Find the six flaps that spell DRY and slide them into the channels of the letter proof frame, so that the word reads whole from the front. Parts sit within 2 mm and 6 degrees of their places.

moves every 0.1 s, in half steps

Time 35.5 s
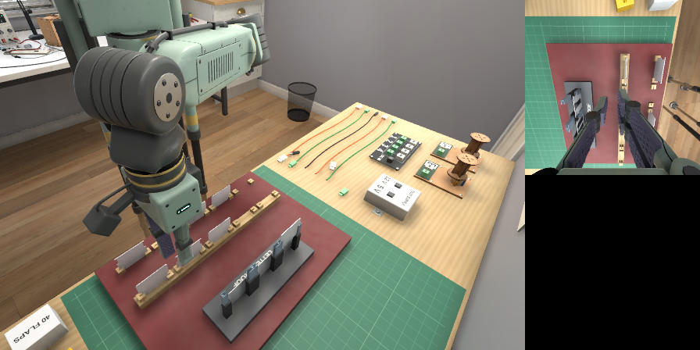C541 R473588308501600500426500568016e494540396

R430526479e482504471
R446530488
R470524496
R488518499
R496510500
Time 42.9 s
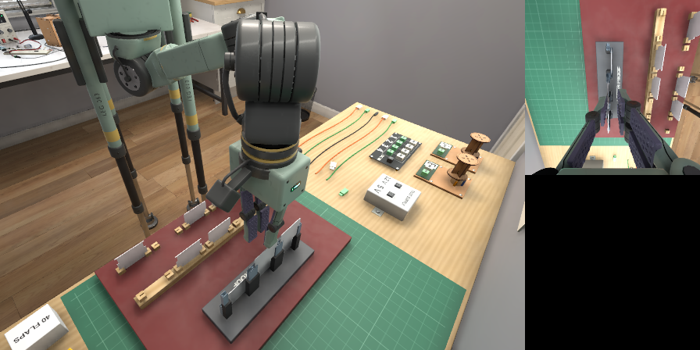C541 R506581313500600500426500568016e497540401

R443508554e523490560
R430518565e524494566
R424524570e521496568
R422526574e517496566
R424526570e514498556
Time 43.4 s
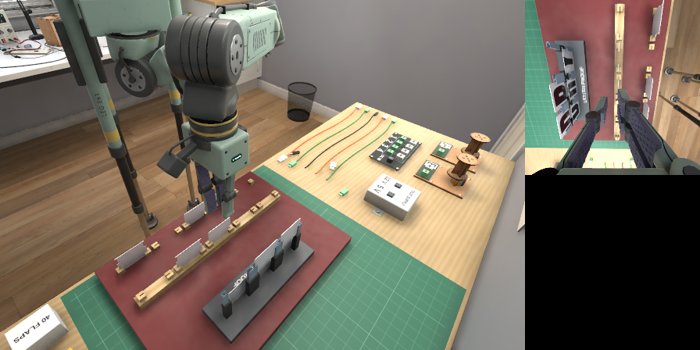C541 R487586331501600499426501568016e503538419

R426528569e510498549
R437536557e509504538
R457546539e509512525
R476544522
R488534511
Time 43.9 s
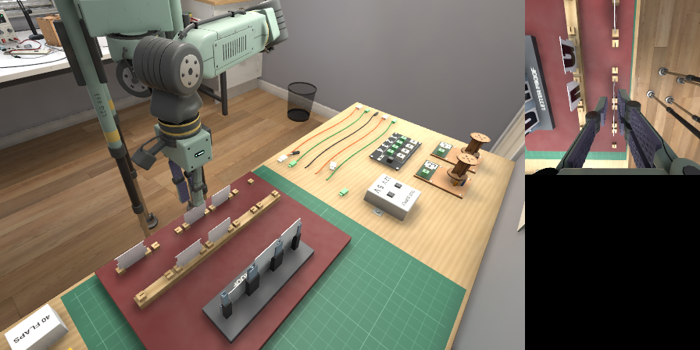C541 R473596344501600500426501568016e505539428

R496520505
hold
hold
hold
R499514498
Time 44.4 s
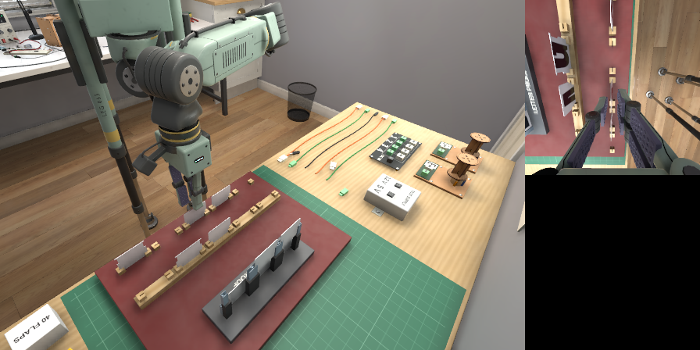C541 R472599344500600500426500568016e506541428

R499528498
R500528500
R500518500
R500508500
hold
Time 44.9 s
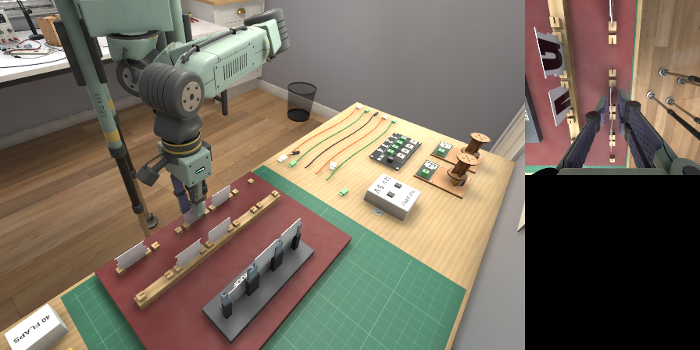C541 R472604344500600500426500568016e507543427

hold
R500500500498498501484
hold
R500500500500500500500
hold
hold
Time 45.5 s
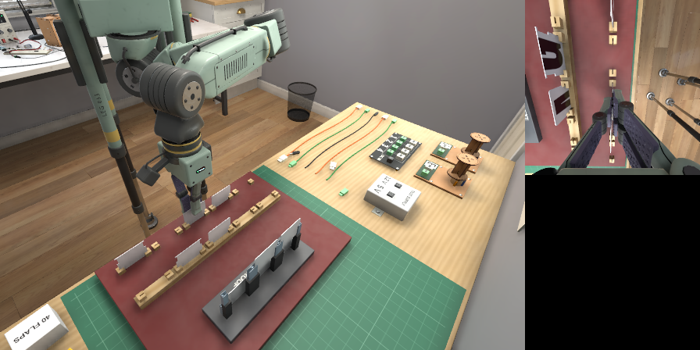C541 R472604344500600500426500567001e507543428

hold
hold
hold
R500498500
R500488500
